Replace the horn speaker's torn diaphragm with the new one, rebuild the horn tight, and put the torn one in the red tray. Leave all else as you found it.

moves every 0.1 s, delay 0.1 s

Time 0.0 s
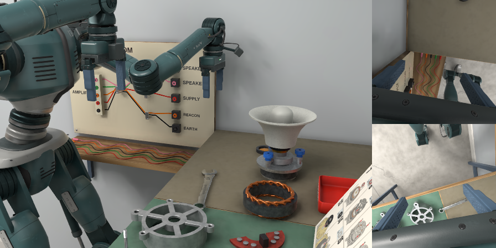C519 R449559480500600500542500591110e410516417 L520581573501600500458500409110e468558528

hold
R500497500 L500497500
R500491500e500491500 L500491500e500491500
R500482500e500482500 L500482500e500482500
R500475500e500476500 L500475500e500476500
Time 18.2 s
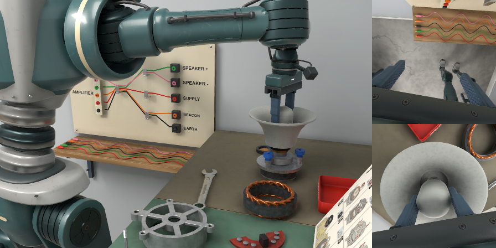C519 R561584498500600500439500420057e541514428 L385562602500600501586500449110e426539546

R500500500500436500500
R500500500500437500500e500498501
R500500500499437500500
R500500500499437500500
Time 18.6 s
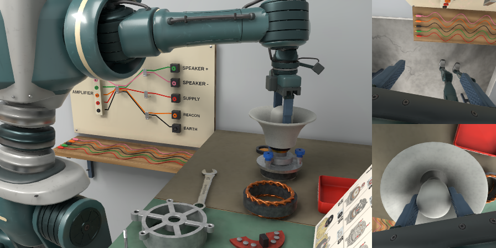C519 R561584498500600500525500403057e541515427 L385562602500600501586500449110e426539546

R500500500500437500500
R500500500499436499500
R500500500499436499500e500499501
R500500500500437499500
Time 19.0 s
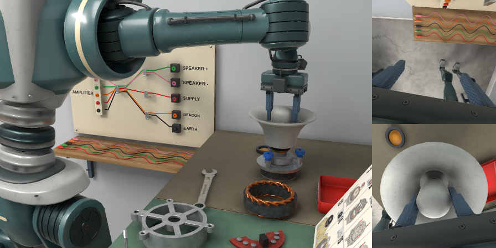C519 R561583498500600500591500459057e541515427 L386562602500600501586500449110e426539546

R500500500499436499500
R500500500499436499500
R500500500500437499500e500499501
R500500500500437499500
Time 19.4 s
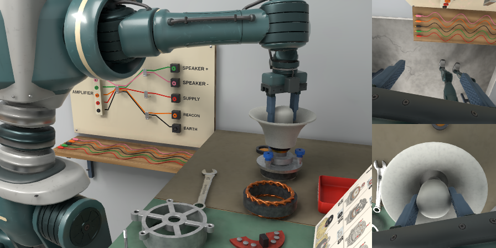C519 R561583498500600500589501546057e541515427 L386562602500600501586500449110e426539546

R500500500500437499500
R500500500500437499500
R500500500500437499500e500498501
R500500500500437500500
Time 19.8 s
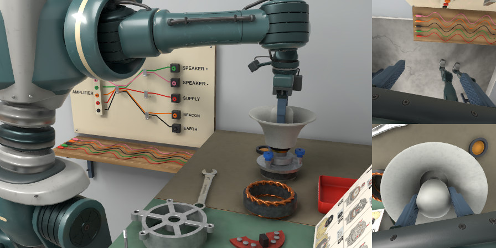C519 R561583498500600500519500598057e541515427 L386562602500600501586500449110e426539546

R500500500500438500500
R500500500500438500500
R500500500500441500500
R500500500500461500500
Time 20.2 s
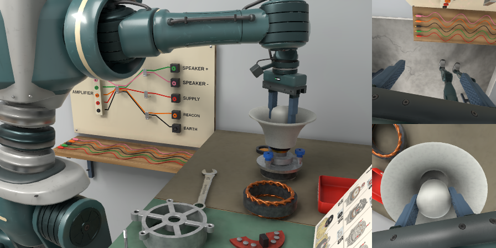C519 R561583498500600500436500577057e541515427 L386562602500600501586500449110e426539546

R500500500500484500500
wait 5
R500501500
hold
hold
R500501500500525500510e500498501
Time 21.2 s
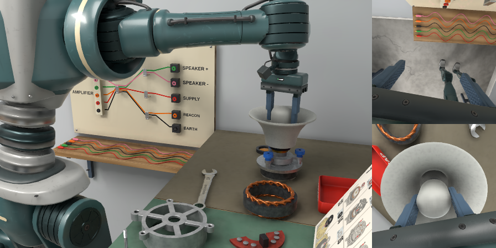C519 R561583498500600500419500559057e541516427 L385562602500600501586500449110e426539546

R500501500500550500509
R500501500500563500500
R500500500500563500500
R500500500501563499500e500498501
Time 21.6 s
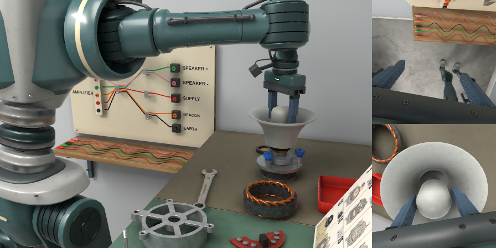C519 R561584498500600500463500593067e541515427 L386562602500600501586500449110e426539546

R500500500501563499500
R500499500501564500500
R500500499500563501500
R500500500500563500500e500499501
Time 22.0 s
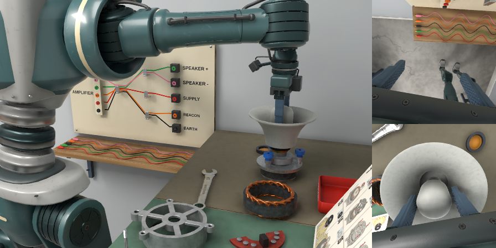C519 R561584498500600500550500587066e541515427 L385562602500600501586500449110e426539546

R500500500500563500500
R500500501501563500500
R500500500501563500500e500498501
R500500500500563500500
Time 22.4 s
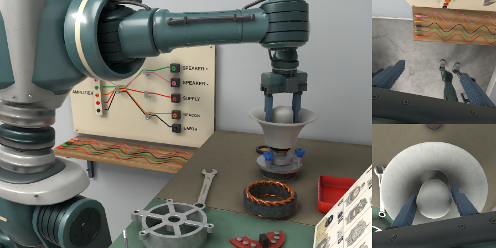C519 R561584498500600500599500515066e541515427 L385562602500600501586500449110e426539546

R500499500500563500500
R500500500500563500500
R500500500501563500500e500498501
R500500500501563500500
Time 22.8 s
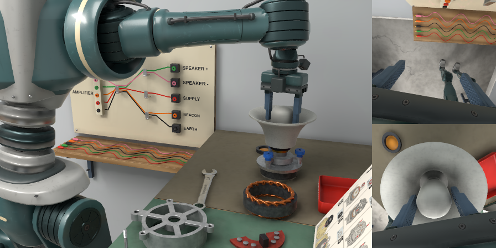C519 R561583498500600500573500432066e541515427 L386562602500600501586500449110e426539546

R500500500500562500500
R500500500500564500500
R500500500500564500500
R500500500500563500500e500498501
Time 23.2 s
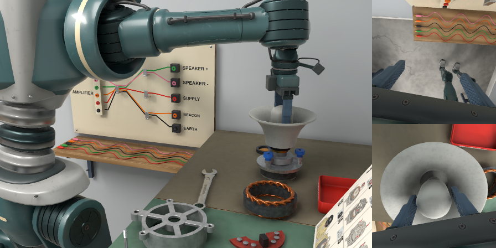C519 R561583499500600500492500400066e541515427 L385562602500600501586500449110e426539546

R500500500500563500500
R500500500501564500500
R500501500501555500488
R500500500500513500500
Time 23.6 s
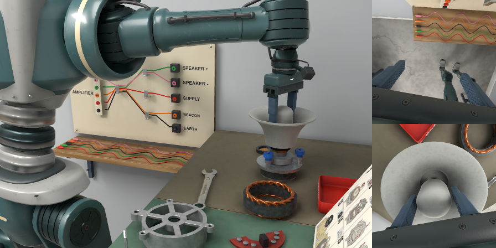C519 R561583499500600500417500444066e541514427 L385562602500600501586500449110e426539546

R500500500499468500500e500497502
R500499500499442500500
R500499500500438500500
R500499500500436500495
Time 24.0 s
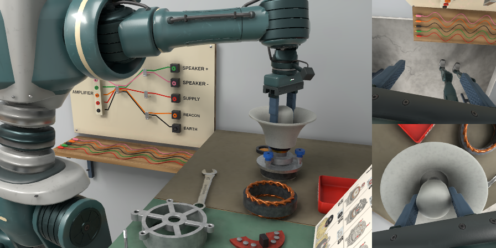C519 R561584498500600500431500428057e541514427 L385562602500600501586500449110e426539546

R500500500499437500500
R500500500499437500500e500499501
R500500500499436500500
R500500500499437499500
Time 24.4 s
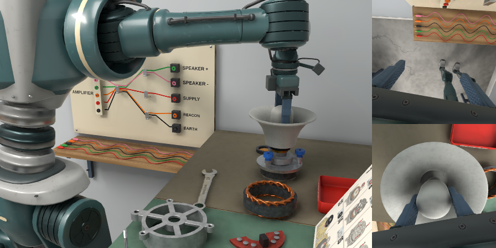C519 R561584498500600501514501401057e541515427 L386562602500600501586500449110e426539546

R500500500499437499500
R500500500499437499500e500499501
R500500500499437499500
R500499500499437499500
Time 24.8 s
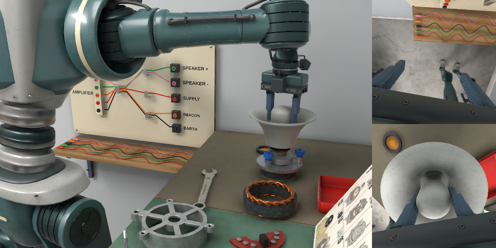C519 R561584498499600501586501449057e541515427 L386562602500600501586500449110e426539546

R500499500499437499500e500499501
R500499500500436499500
R500499500500437499500
R500499500500437499500
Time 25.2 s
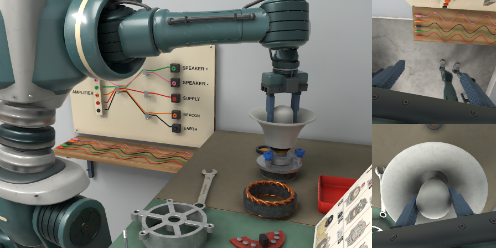C519 R561583498499600500593501536057e541515427 L386562602500600501586500449110e426539546

R500499500500437499500e500499501
R500499500500437499500
R500499500500437499500
R500499500500437499500
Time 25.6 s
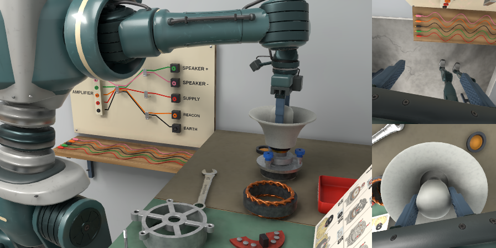C519 R561583498499600499530501595057e541515428 L386562602500600501586500449110e426539546

R500499500501437499500e500499500
R500499500500437500500
R500500500500441500500
R500500500500461500500
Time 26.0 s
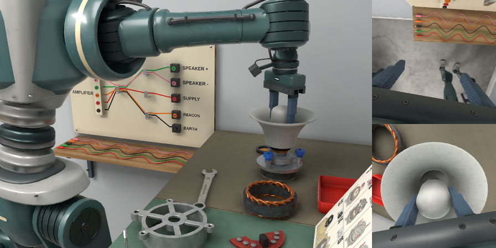C519 R561583498500600499445501583057e541515428 L386562602500600501586500449110e426539546

hold
hold
hold
R500500500501523500510
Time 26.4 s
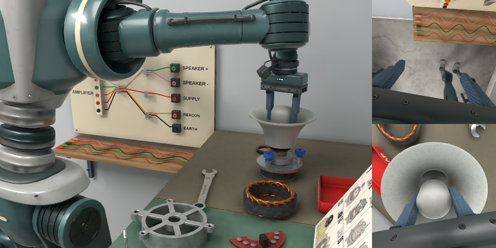C519 R561583498500600499420500560057e541515427 L386562602500600501586500449110e426539546

R500500500501547500509e499497498
R500500500501560500500
R500500500501560500500
R500500500501559500500
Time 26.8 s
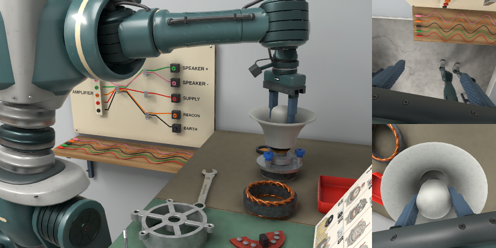C519 R561583498500600500461500592059e541515427 L386562602500600501586500449110e426539546

R500500500500560500500
R500500500500560500500e500497501
R500500500501559500500
R500499500501560500500
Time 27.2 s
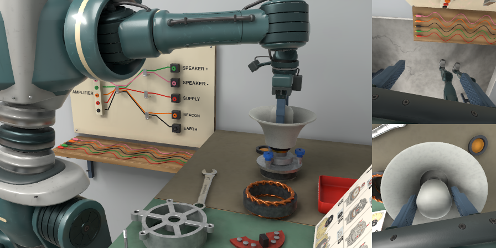C519 R561583498500600499543501590066e541515427 L386562602500600501586500449110e426539546

R500500499500560500500
R500500500500560500500
R500500501501560500500e500498501
R500500500501560500500
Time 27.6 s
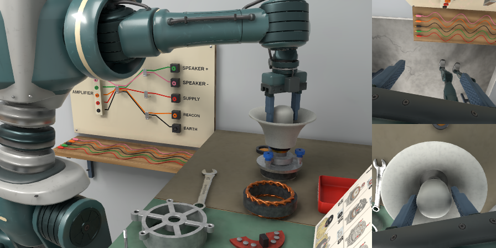C519 R561583498500600500596500527066e541515427 L386562602500600501586500449110e426539546

R500500500500560500500
R500500500500559500500
R500500500500560500500
R500500500500560500500e500499501
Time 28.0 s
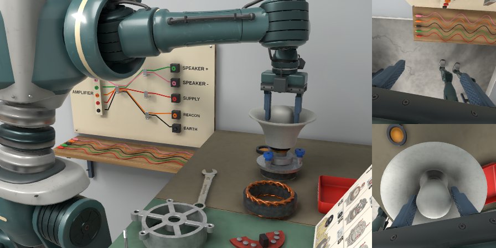C519 R561583498500600500584500445066e541515427 L386562602500600501586500449110e426539546

R500500500501560500500
R500500500501559500500
R500500500500552500488e500498501
R500500500500513500500
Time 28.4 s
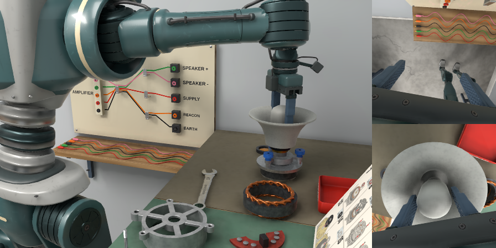C519 R561583498500600500514500401066e541515427 L386562602500600501586500449110e426539546

R500499500500469500500
R499500500500445500500
R500500500499441500500
R500500500499441500496e500498502
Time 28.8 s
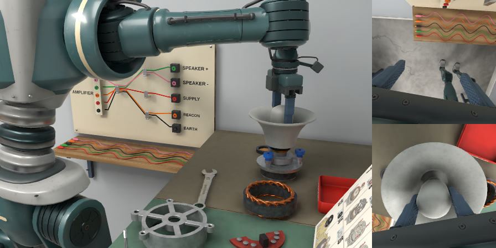C519 R561583498500600500534500406057e541515427 L386562602500600501586500449110e426539546

R500500500499440500500
R500499500499440500500
R500499500499440499500
R500499500500440499500
